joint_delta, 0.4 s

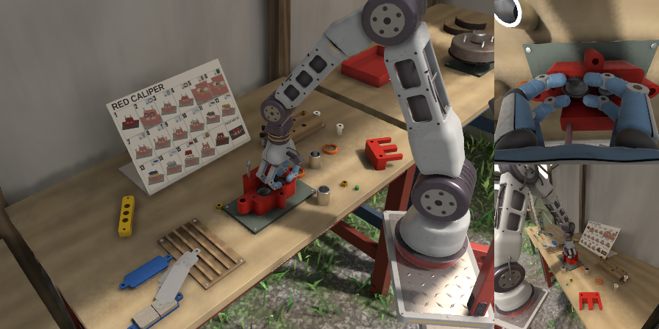R joints 22 18 125 0 36 -71, 700 -162 887, 0 0 -100, 67 74 0, 22, tips 18 -21 131, 18 17 131, -18 17 130, -18 -18 130. Torso joints 347. Base. Camera 626 873 1752, 12 -78 -61, -99 -12 -5

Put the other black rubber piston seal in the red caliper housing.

R500507496499496501498t500500500i500500500m500499500r500501500 B500500500
